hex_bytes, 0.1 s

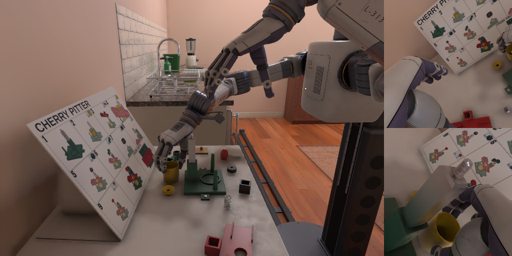R -67 355 663, -16 98 -14, -72 -21 -66, 51, tips 15 14 125, 23 80 125, 6 79 125, -10 40 66, -21 39 60. L 95 94 483, 0 100 0, 100 0 -1, 96, tips 15 12 123, 21 -106 124, 4 -106 125, -13 -107 122, -28 -104 102. Camera 402, 0 33 94, 100 1 0

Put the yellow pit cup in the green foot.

8008008008008008008798007F0801801811801800800800800800800800800800800800800800800800000800800800800800800800800800800800800800800800
